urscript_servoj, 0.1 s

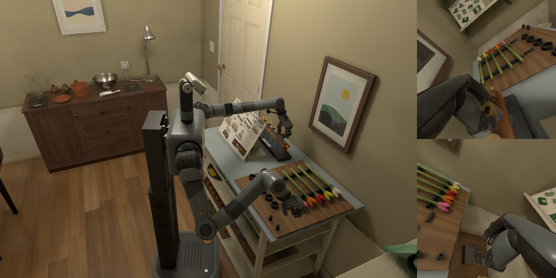R joints 11 35 0 125 30 -95 22, 534 -309 212, -2 0 -100, 100 1 -2, 25, tips 17 26 123, 25 67 125, 6 68 125, -13 40 67. L joints 41 56 -19 68 87 -80 -51, 644 406 168, -3 3 -100, -57 82 4, 30, tips 16 -20 124, 25 -66 124, 6 -66 124, -14 -43 56. Torso joints 733. Base. Camera 182 -1159 1186, -2 83 -56, 100 3 0
servoj([0.1982, 0.6080, -0.0025, 2.1891, 0.5194, -1.6629, 0.3847]) # right
rq_move(188) # right
set_thumb([0.017, 0.026, 0.123]) # right
set_index([0.025, 0.067, 0.125]) # right
set_middle([0.006, 0.068, 0.125]) # right
set_ring([-0.013, 0.040, 0.067]) # right
servoj([0.7243, 0.9833, -0.3286, 1.1827, 1.5210, -1.4028, -0.8870]) # left
rq_move(176) # left
set_thumb([0.016, -0.020, 0.124]) # left
set_index([0.025, -0.066, 0.124]) # left
set_middle([0.006, -0.066, 0.124]) # left
set_ring([-0.014, -0.043, 0.056]) # left
set_torso([0.733])
set_base([0.000, 0.000, 0.0000])

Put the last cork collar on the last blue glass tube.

servoj([0.1964, 0.6081, -0.0006, 2.1912, 0.5202, -1.6631, 0.3841]) # right
set_ring([-0.013, 0.040, 0.066]) # right
servoj([0.7025, 0.9930, -0.3212, 1.2204, 1.5226, -1.3991, -0.8671]) # left
rq_move(215) # left
set_thumb([0.017, -0.036, 0.120]) # left
set_index([0.024, -0.059, 0.122]) # left
set_middle([0.006, -0.058, 0.121]) # left
set_ring([-0.013, -0.043, 0.056]) # left
set_base([0.000, 0.000, 0.0001])
